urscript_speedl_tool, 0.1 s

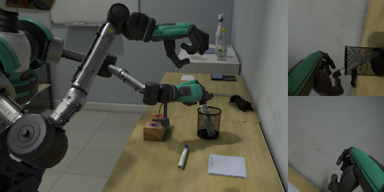R 132 167 807, 56 83 2, 83 -56 0, 15, tips 17 26 106, 17 68 108, 6 43 74, -10 40 66, -21 39 60. L 210 388 1137, 48 48 73, -86 40 31, 15, tips 17 -26 107, 17 -68 108, 6 -43 74, -10 -41 66, -21 -39 60. Base. Camera 1259, 0 31 95, 100 0 0

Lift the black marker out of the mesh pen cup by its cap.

speedl(in_tool([0.000, 0.000, 0.000, 0.00, 0.00, 0.00]), a=5) # right
rq_move(215) # right
set_thumb([0.000, 0.000, 0.000]) # right
set_index([0.000, 0.000, 0.000]) # right
set_middle([0.000, 0.000, 0.000]) # right
set_ring([0.000, 0.000, 0.000]) # right
set_little([0.000, 0.000, 0.000]) # right
speedl(in_tool([0.001, -0.004, 0.013, 0.00, 0.00, 0.00]), a=5) # left
rq_move(216) # left
set_thumb([0.000, 0.000, 0.000]) # left
set_index([0.000, 0.000, 0.000]) # left
set_middle([0.000, 0.000, 0.000]) # left
set_ring([0.000, 0.000, 0.000]) # left
set_little([0.000, 0.000, 0.000]) # left
set_base([0.000, 0.000, 0.00])
